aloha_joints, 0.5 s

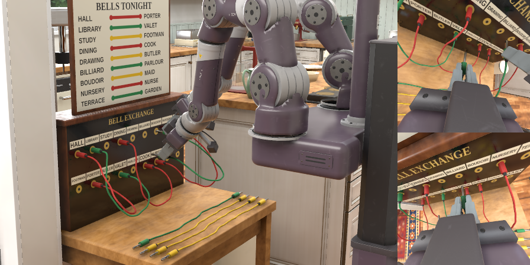R joints -17 28 32 102 17 -28 4, 550 -67 242, 71 8 -70, -2 -99 -13, 13. L joints -22 14 62 93 7 -37 25, 486 38 201, 71 -21 -67, 4 -94 33, 13. Torso joints 829. Base. Camera -532 1380 646, 55 -81 -22, -83 -56 1
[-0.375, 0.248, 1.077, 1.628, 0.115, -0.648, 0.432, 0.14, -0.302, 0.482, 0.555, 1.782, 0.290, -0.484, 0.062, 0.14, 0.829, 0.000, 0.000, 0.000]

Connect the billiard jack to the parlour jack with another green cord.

[-0.354, 0.668, 0.965, 1.220, 0.031, -0.551, 0.474, 0.00, -0.289, 0.550, 0.553, 1.705, 0.230, -0.476, 0.097, 0.00, 0.829, 0.000, 0.000, 0.000]
